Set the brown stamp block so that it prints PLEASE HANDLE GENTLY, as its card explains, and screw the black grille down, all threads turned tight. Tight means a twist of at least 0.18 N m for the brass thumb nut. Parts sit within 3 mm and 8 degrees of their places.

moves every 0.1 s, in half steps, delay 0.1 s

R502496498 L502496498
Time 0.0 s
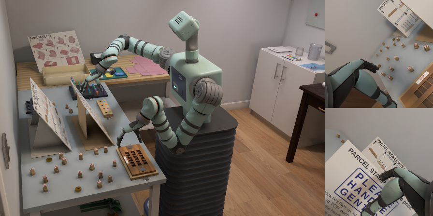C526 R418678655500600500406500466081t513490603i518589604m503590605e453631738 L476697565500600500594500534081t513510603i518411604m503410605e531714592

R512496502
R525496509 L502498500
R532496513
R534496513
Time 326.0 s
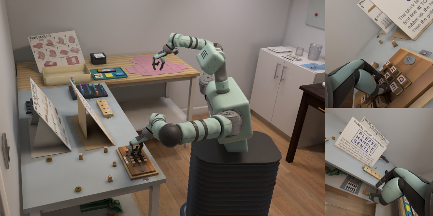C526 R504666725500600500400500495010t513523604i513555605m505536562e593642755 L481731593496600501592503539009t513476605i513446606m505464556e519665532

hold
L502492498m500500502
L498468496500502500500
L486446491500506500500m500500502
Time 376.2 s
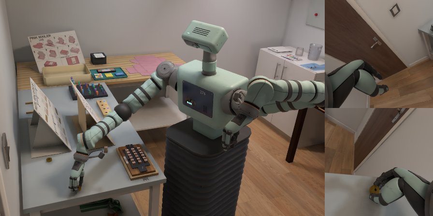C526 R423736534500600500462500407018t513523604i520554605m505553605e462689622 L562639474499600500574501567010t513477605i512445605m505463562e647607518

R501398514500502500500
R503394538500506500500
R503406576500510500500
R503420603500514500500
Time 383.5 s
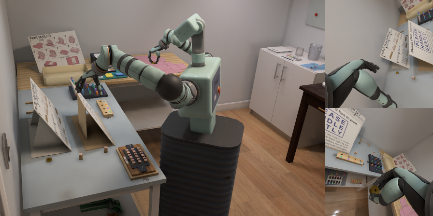C526 R497666758500600500405500531018t513522604i520553606m505553605e581660765 L434639567500600500595501470081t513511603i520411604m505410605e514608515

L400554481511490503500
L375586483509486503500
L366620488507484502500e393586519
L374646498503484501500
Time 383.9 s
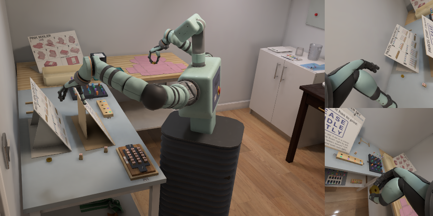C526 R497666758500600500405500531018t513522604i520553606m505553605e581660765 L413651564498600508597504477081t513511603i520411604m505410605e497620515

L392660509494488500500
L416664518489492499500
L443646524487494500500e439580551
L466614525488496502500e457558543
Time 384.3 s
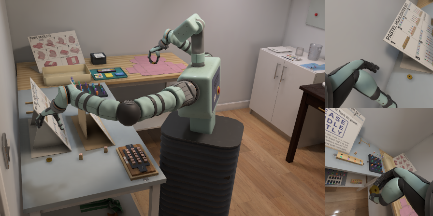C526 R497666758500600500405500531018t513522604i520553606m505553605e581660765 L388686565500600506599501486081t513511603i520411604m505410605e477641524

L483572518490500503500
L494532508
hold
hold
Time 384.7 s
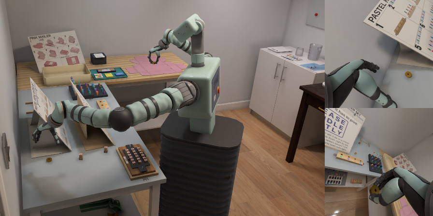C526 R497666758500600500405500531018t513522604i520553606m505553605e581660765 L383703569500600500599500487081t513511603i520411604m505410605e471649530

L502498499
Lt500499500i500503501m500501500
L498506507t500494501i500509501m500507500
L495516516500498500500t500488501i500513501m500512500
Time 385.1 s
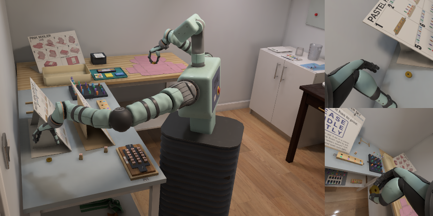C526 R497666758500600500405500531018t513522604i520553606m505553605e581660765 L383704569500600500599500487081t513510603i520412605m505410605e471650530

L491526526t500485501i500511500m500512500
L487532533t500487500i500510499m500512500
L485540538t500488500i500510500m500512500
L484546543t500494500i500505500m500511500
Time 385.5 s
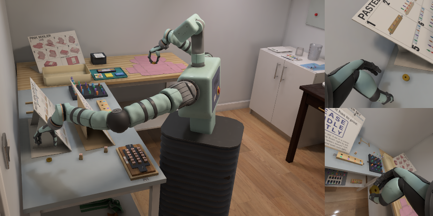C526 R497666758500600500405500531018t513522604i520553606m505553605e581660765 L381710575500600500599500488057t513495605i520427605m505424605e467654535

L485550540t500494500i500505500m500505500
L487552533t499500500i500501500
L493550523t500495500i500503500m500501500
L496548514t500498500m500502500
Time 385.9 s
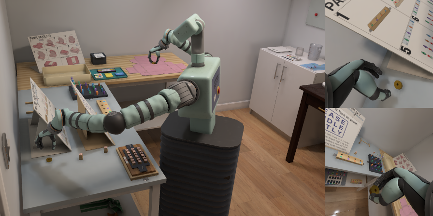C526 R497666758500600500405500531018t513522604i520553606m505553605e581660765 L377721583500600500599500488042t513488605i520434605m505434605e463662544

L500546506t500496500i500503500m500503500
L503542501t500501500i500501500m500501500
L502534499t500500499
L502528499t500501500
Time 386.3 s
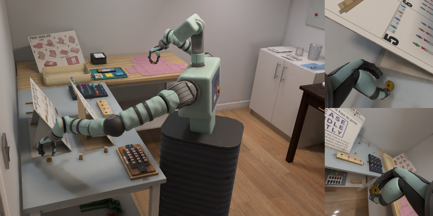C526 R497666758500600500405500531018t513522604i520553606m505553605e581660765 L376732585500600500599500488037t513485605i520436605m505436605e463668549

L502522499
L502516499
L501508497t500499500
hold
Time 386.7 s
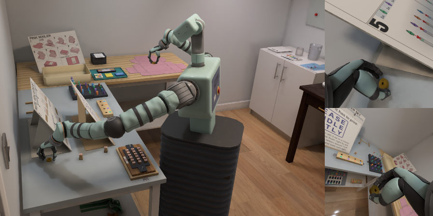C526 R497666758500600500405500531018t513522604i520553606m505553605e581660765 L376738585500600500599500488038t513486604i520436605m505436605e463671551

hold
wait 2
Rt500516496m501493498
hold
hold
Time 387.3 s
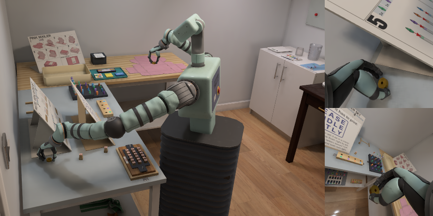C526 R497666758500600500405500531018t513522604i520553606m505553605e581660765 L376738585500600500599500488037t513485604i520436605m505436605e463671551

Lt500496500i500504500m500504500
Rt502518495m499494497 Lt500495500i500505500m500505500
Li500505500m500505500
Lt500496500i500505500m500505500
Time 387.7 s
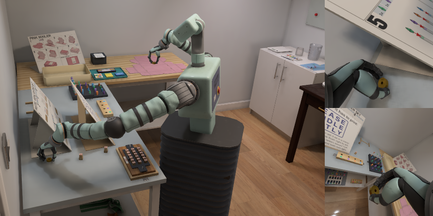C526 R497666758500600500405500531019t511522605i520553605m506553605e581660765 L376738585500600500599500488031t513483604i520439605m505439605e463671551

Lt500496500i500505500m500505500
Lt500496500i500505500m500505500
Lt500496500i500506500m500505500
Rt503517495 Lt500499500i500501500m500501500
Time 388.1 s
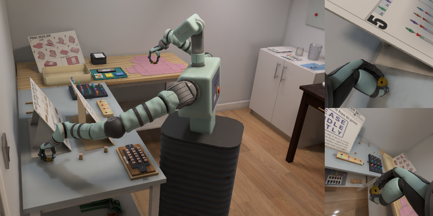C526 R497666758500600500405500531018t511522604i520553605m505553605e581660765 L376738585500600500599500488022t513479605i520445606m505444605e463671551

Lt500492498i499503498m500503498
Lt501486496i499506498m500505497
L504490499t501483495i499508498m500507497
L502464499i499508498
